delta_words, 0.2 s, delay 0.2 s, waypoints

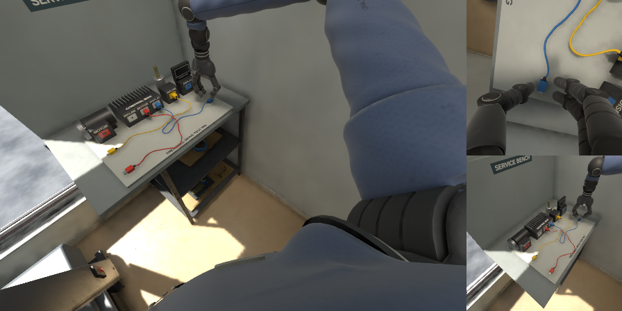R -131 526 797, 0 100 3, -90 -2 44, 32, tips 0 -28 177, 15 27 178, -15 27 178. Base. Camera 598, 0 79 61, 100 0 0

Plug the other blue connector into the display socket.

R right 1 down 2 cw 3 open 1t500500500i500501501m500500500 B500500500
